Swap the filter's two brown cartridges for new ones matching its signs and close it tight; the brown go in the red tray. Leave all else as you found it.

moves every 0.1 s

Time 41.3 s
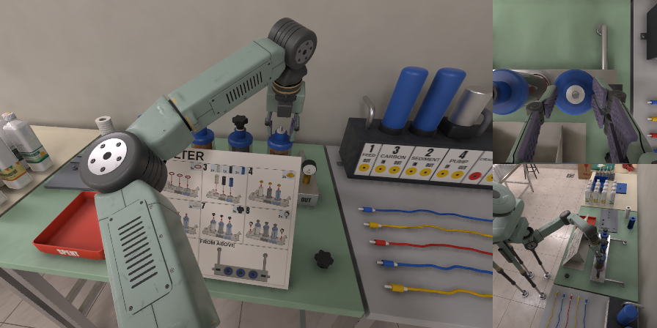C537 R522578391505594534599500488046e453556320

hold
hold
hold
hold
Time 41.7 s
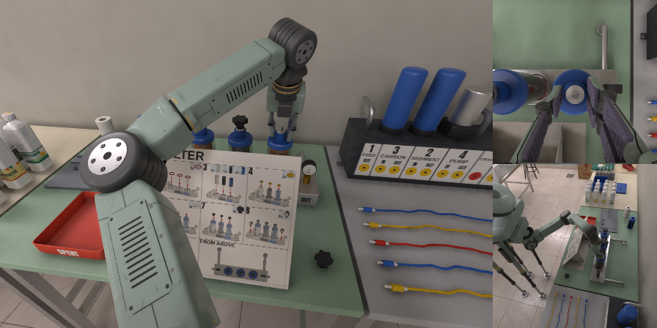C537 R522578391505594534599500488033e453556320

hold
hold
hold
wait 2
R500484500
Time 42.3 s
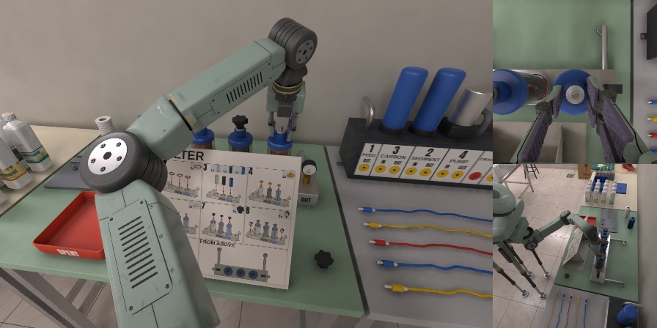C537 R522578391505594534599500488033e453556320

R500468500
R501456500500500501500
R501452500
R501450500500500500500
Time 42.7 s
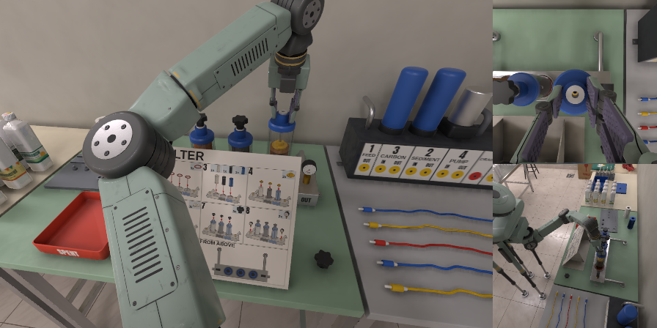C537 R523561391504594534599500488033e459546319

R500451499
R500451500
R501452499
R503453496
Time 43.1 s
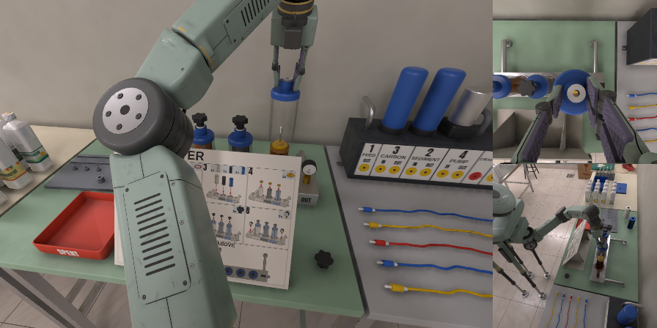C537 R523540390504594533599500488033e468534318

R506457492e524479495
R509469486
R513484481
R517501475
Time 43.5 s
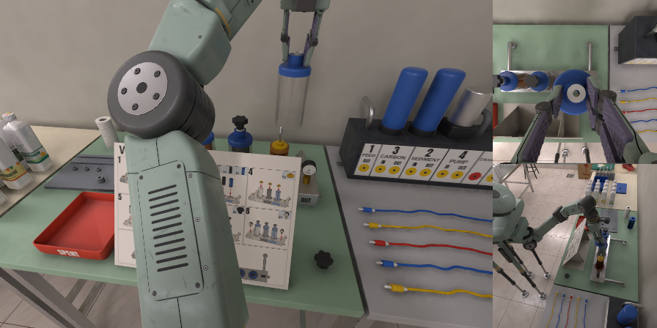C537 R527527385504594534599500488033e475528315

R521514470
R522525469
R521530470e487516506
R520534471
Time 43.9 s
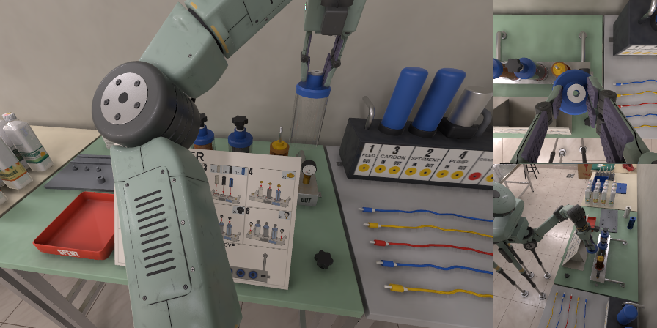C537 R536536372504594535599501488033e469532316

R519535472
R517537475
R514541478
R511544484
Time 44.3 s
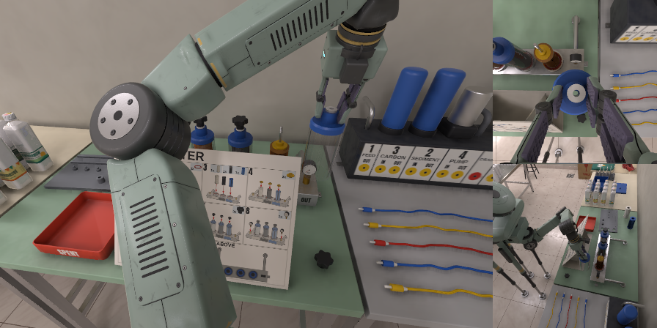C537 R543552361504594535599500488033e465538318

R508545488
R505546493e491524508
R503548496
R501548498
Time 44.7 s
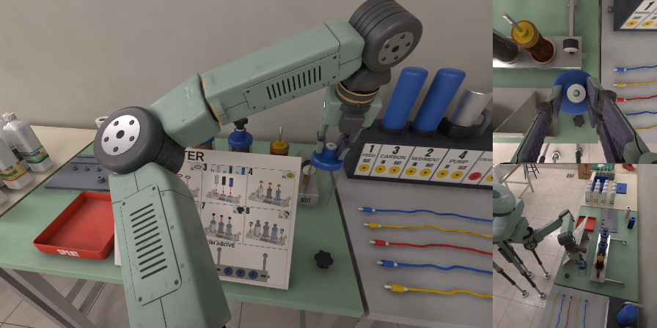C537 R546572358504594534599500488033e461548321

R500547499
R499539500
R499531500
R500520499
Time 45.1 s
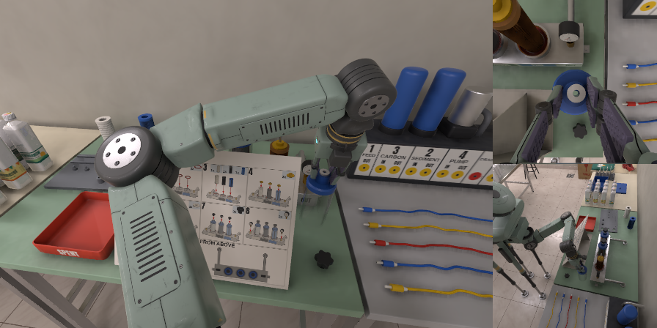C537 R546589358504594534599500488033e457556322

R500513499
R500506500
hold
hold
R500500500
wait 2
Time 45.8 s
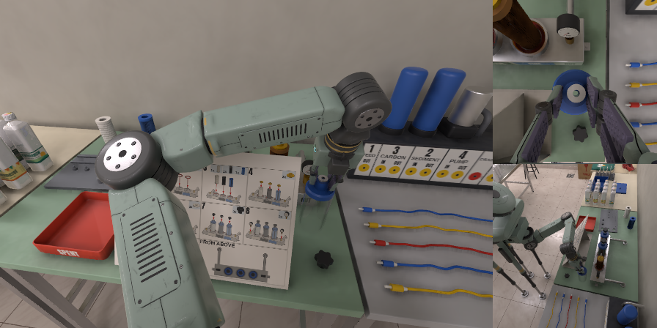C537 R546593358504594534599500488033e456557323

hold
R500500500500500500511
hold
hold
hold
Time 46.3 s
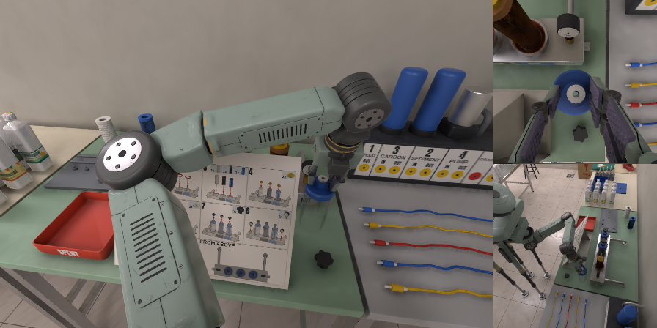C537 R546593358504594534599500488044e456557323

hold
hold
R500495501
R500482501
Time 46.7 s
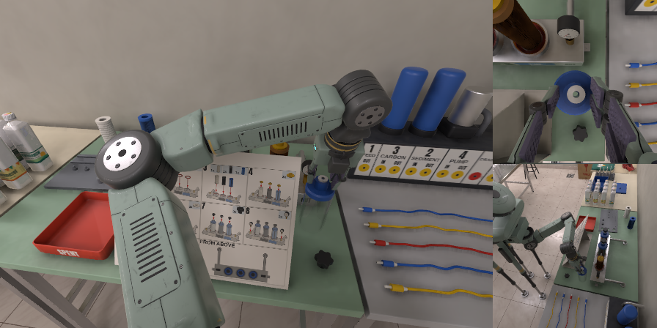C537 R546591358504594534599500488044e457557322

R498471504
R493469511
R486476521500500500530
R478486532
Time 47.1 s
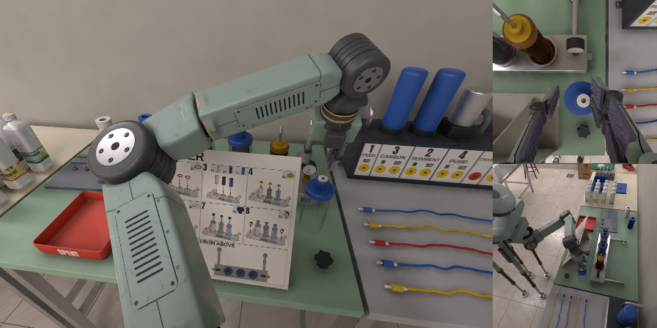C537 R541580364504594534599500488046e457552321

R473495539
R471499542
R472500541
R473501540
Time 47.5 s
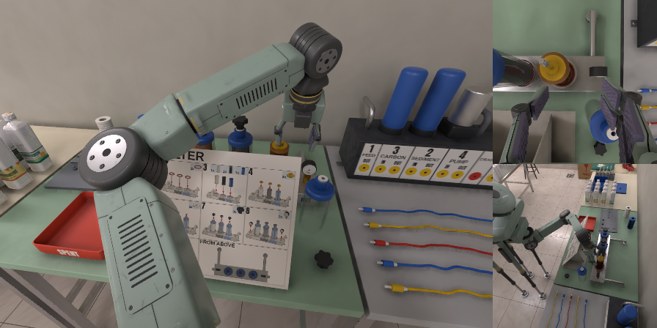C537 R529579382505594533599500488074e453554320

R476507535e497511502
R483519525
R491528514
R497528505
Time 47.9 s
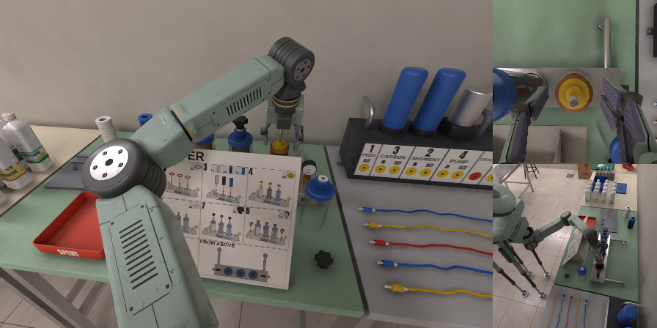C537 R523587391504594534599500488074e452560320

R499523501
R500512500
R500504500
hold
R501500499500500500476
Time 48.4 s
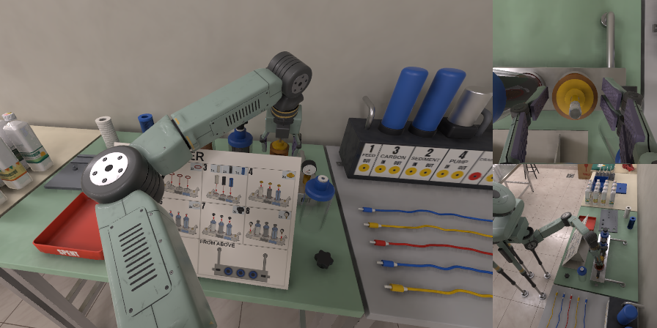C537 R523592391504594534599500488074e450563320

hold
R500499500
hold
hold
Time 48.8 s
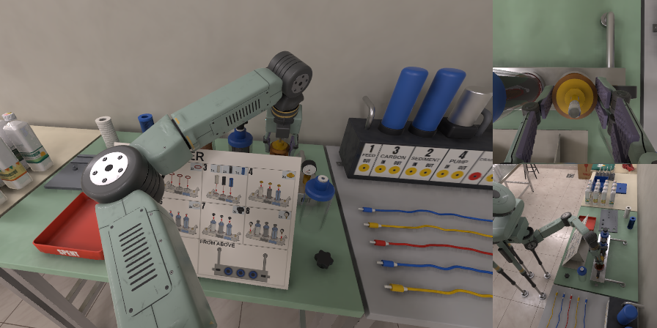C537 R523592391504594534599500488056e450563320

hold
hold
R500500500500500500493
R500500500500500500504
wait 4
R500484500
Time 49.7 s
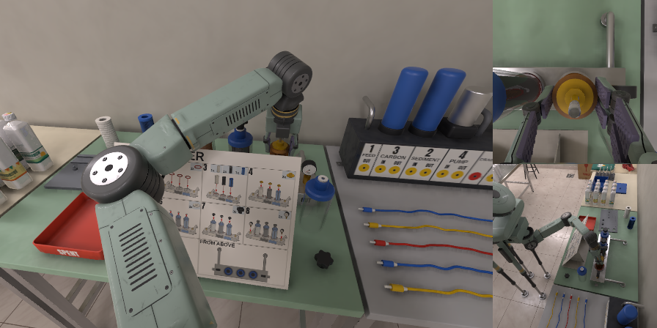C537 R523592391504594534599500488055e450563320

R500466500
R500452499
R500446500
R500444500
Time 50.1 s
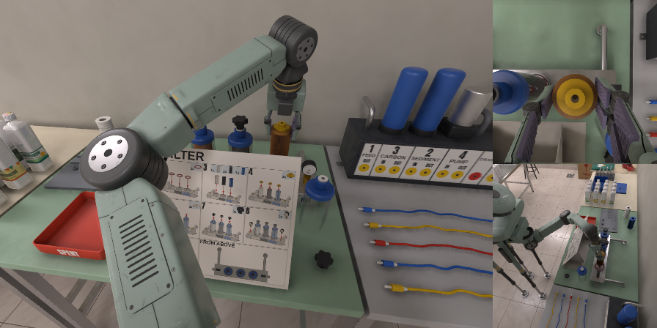C537 R523574391504594534599500488055e454553320

R500443500
R501445500
R500445500e523473498
R497449499
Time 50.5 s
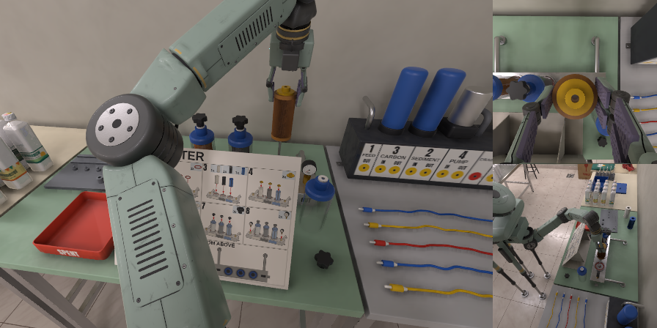C537 R523550391505594534599500488055e463540319

R490455498
R476468495
R461481491
R451492490
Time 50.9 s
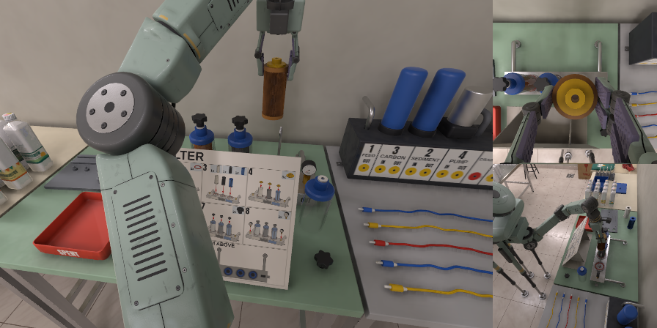C537 R513535389504594534599500488055e463533314

R447496488
R447497488
R447496488
R447496488e474507483
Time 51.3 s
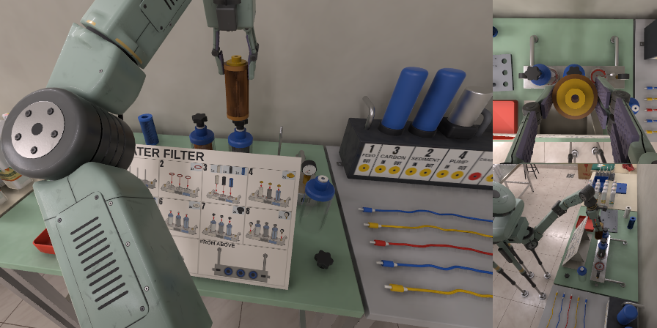C537 R490534383505594534599500488055e449535306

R445496487
R446497488
R447497488
R446496487
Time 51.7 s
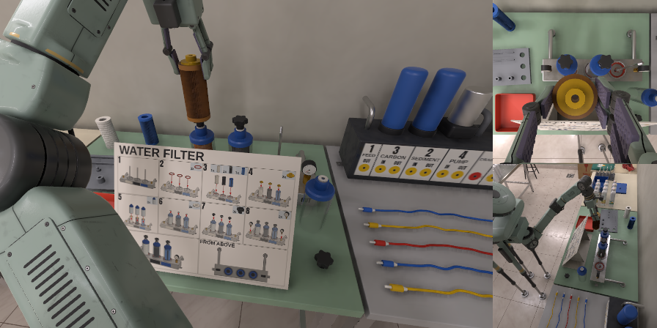C537 R467532378505594534599500488055e439538298

R447496488
R447496488
R447497488
R446497487
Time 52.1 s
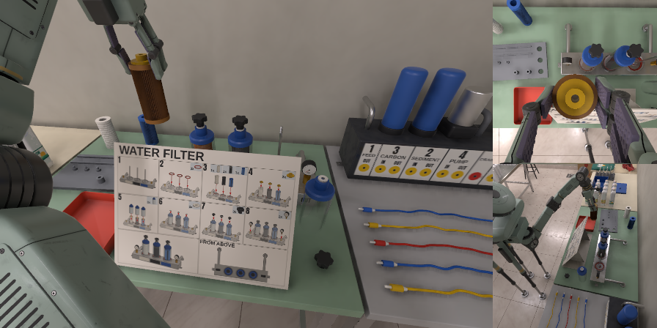C537 R444530372505594534599499487055e432538290

R447498488e492496482
R447503488
R448509488
R451519489
